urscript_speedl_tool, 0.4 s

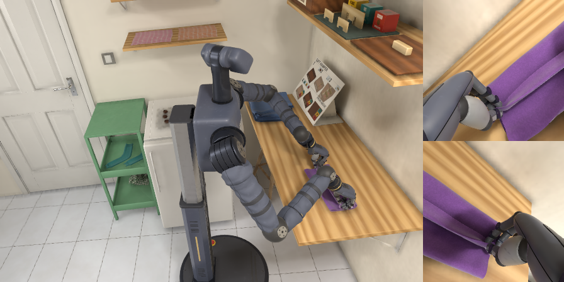R 492 1067 946, -1 100 -1, 99 1 11, 0, tips 17 46 122, 24 58 126, 3 53 124, -13 49 122, -28 51 109. L 463 1067 1192, -1 100 0, -100 -1 -5, 0, tips 15 -34 124, 22 -48 125, 5 -46 125, -12 -47 122, -28 -49 109. Base. Camera 1103, -4 59 81, 100 7 0

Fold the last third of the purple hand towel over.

speedl(in_tool([0.000, 0.000, 0.000, 0.00, 0.00, 0.00]), a=5) # right
rq_move(221) # right
set_thumb([-0.012, -0.106, 0.047]) # right
set_index([0.003, 0.071, 0.023]) # right
set_middle([0.000, 0.049, 0.011]) # right
set_ring([0.000, 0.036, 0.000]) # right
set_little([-0.002, 0.037, 0.000]) # right
speedl(in_tool([0.000, 0.000, 0.000, 0.00, 0.00, 0.00]), a=5) # left
rq_move(222) # left
set_thumb([-0.012, 0.100, 0.045]) # left
set_index([0.006, -0.089, 0.027]) # left
set_middle([-0.003, -0.068, 0.017]) # left
set_ring([0.000, -0.040, 0.000]) # left
set_little([-0.002, -0.046, 0.001]) # left
set_base([0.000, 0.000, 0.000])
